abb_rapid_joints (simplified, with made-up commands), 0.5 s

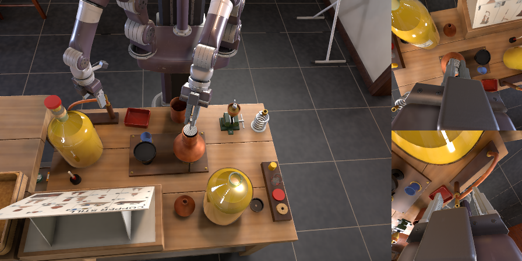R joints 34 7 21 108 0 45 0, 340 -380 905, 0 0 -100, -57 -82 0, 74. L joints -23 14 13 88 -1 35 1, 537 -11 1023, 47 -19 -86, -39 -92 -1, 13. Torso joints 592. Base. Camera 1039 -84 1813, -50 9 -86, 9 99 6
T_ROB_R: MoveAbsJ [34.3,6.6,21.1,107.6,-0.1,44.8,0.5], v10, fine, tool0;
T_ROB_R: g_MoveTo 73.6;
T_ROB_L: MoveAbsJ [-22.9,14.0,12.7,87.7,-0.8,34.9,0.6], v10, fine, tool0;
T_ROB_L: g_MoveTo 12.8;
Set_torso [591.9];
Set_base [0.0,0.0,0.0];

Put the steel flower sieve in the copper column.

T_ROB_L: MoveAbsJ [-23.2,14.0,13.9,88.9,-1.6,31.9,1.3], v30, fine, tool0;
T_ROB_L: g_MoveTo 7.9;
